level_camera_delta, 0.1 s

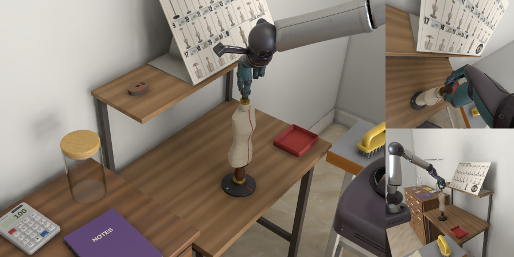R 142 711 1131, -1 100 0, -5 0 100, 19, tips 15 29 124, 24 61 125, 6 64 125, -10 42 56, -22 41 51. Base. Camera 1070, 0 60 80, 100 0 0

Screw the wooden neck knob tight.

R501501501500565499485t503525491i498487495m499487495r500500500l500500500 B500500500
